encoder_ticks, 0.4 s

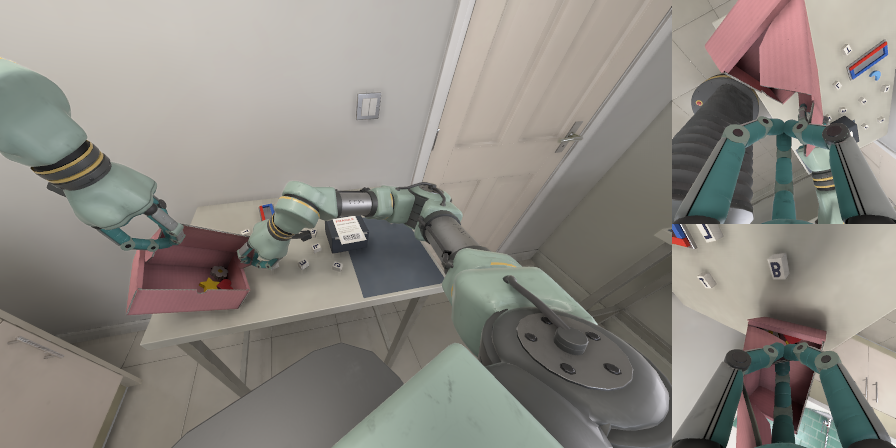R joints 71 39 -71 122 -144 85 88, 510 -60 972, 41 44 -80, -82 56 -11, 0, tips 0 -7 146, 4 4 145, -11 4 148. L joints 107 28 -82 102 -112 108 27, 488 56 1128, 14 -19 -97, 95 -24 18, 0, tips 0 8 143, 7 -3 144, -6 -3 144. Torso joints 369. Base. Camera 98 -45 1411, 63 -40 -67, -53 -85 0
2855,2494,1240,3434,414,3012,3049,0,0,-7,146,4,4,145,-11,4,148,3265,2361,1110,3209,774,3279,2356,0,0,8,143,7,-3,144,-6,-3,144,369,0,0,2048

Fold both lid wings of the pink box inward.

2874,2482,1230,3434,406,3031,3047,9,0,8,138,-12,-7,133,13,-8,132,3261,2354,1105,3206,774,3278,2352,2,0,12,145,7,-4,144,-6,-4,145,369,0,0,2048
